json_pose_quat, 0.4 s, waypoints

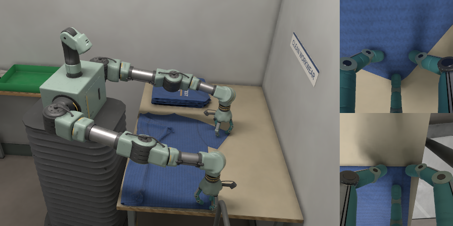R 676 -200 815, 0 0 -100, -35 -94 0, 35, tips 0 -26 147, 22 13 146, -22 13 146. L 681 298 816, 1 0 -100, -63 77 0, 46, tips 0 31 146, 27 -16 146, -27 -16 147. Base. Camera 680 -1142 1936, -16 80 -58, 97 22 4
{"right": {"position": [0.676, -0.200, 0.815], "rotation": [0.000, -0.984, 0.180, 0.001], "gripper": 0.035, "thumb": [0.000, -0.026, 0.147], "index": [0.022, 0.013, 0.146], "middle": [-0.022, 0.013, 0.146]}, "left": {"position": [0.681, 0.298, 0.816], "rotation": [0.004, -0.337, 0.941, 0.000], "gripper": 0.046, "thumb": [0.000, 0.031, 0.146], "index": [0.027, -0.016, 0.146], "middle": [-0.027, -0.016, 0.147]}, "base": [0.000, 0.000, 0.000]}

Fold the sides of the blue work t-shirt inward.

{"right": {"position": [0.676, -0.200, 0.811], "rotation": [0.000, -0.984, 0.179, 0.002], "gripper": 0.036, "index": [0.023, 0.013, 0.147], "middle": [-0.023, 0.013, 0.147]}, "left": {"position": [0.680, 0.297, 0.812], "rotation": [0.004, -0.337, 0.942, 0.001], "index": [0.028, -0.016, 0.146]}}
